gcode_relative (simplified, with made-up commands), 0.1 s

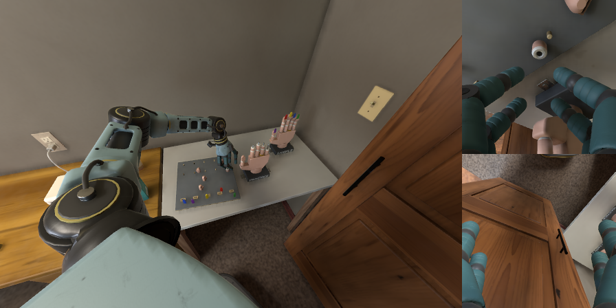R 398 -188 605, 0 0 -100, 0 100 0, 112, tips 19 -66 131, 19 66 131, -19 66 131, -19 -66 131. L 498 367 74, 5 -31 -95, 98 18 0, 27, tips 19 21 131, 19 -22 131, -19 -21 131, -19 21 131. Base. Head 39 46. Camera 117 52 651, 54 44 -72, 63 -78 0

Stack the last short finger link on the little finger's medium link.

T2 G91 G1 X0.3 Y-0.5 Z-0.9
